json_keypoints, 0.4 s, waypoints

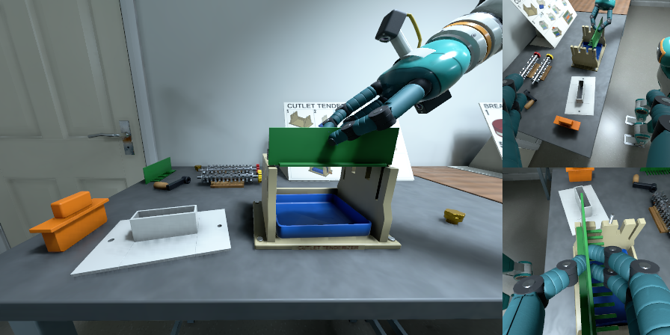R 432 -141 170, 11 76 -63, 99 -11 5, 0, tips 0 -6 144, 12 7 146, -12 7 146. L 356 308 373, 26 -81 -53, -97 -22 -13, 126, tips 0 75 145, 12 -74 147, -12 -74 147. Base. Head -4 15. Camera 201 -6 186, 97 -6 -25, -6 -100 0
{"right": {"points": [418.8, -232.8, 246.3, 422.6, -140.0, 169.7, 442.4, -142.1, 170.7], "thumb": [0.0, -5.8, 144.3], "index": [11.5, 7.5, 145.8], "middle": [-11.5, 7.2, 146.1]}, "left": {"points": [325.9, 404.5, 436.8, 285.9, 291.4, 363.7, 427.1, 323.9, 382.1], "thumb": [0.0, 75.1, 145.4], "index": [11.5, -74.1, 146.5], "middle": [-11.5, -74.1, 146.5]}, "base": [0.0, 0.0, 0.000], "head": [-0.062, 0.255]}

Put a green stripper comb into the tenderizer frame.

{"right": {"points": [421.1, -233.1, 217.7, 423.8, -140.2, 141.1, 443.7, -142.3, 141.9], "thumb": [0.0, 27.0, 119.5], "index": [11.5, -19.8, 129.4], "middle": [-11.5, -21.1, 128.8]}, "left": {"points": [326.1, 404.5, 437.1, 286.1, 291.4, 364.0, 427.3, 323.9, 382.4]}}
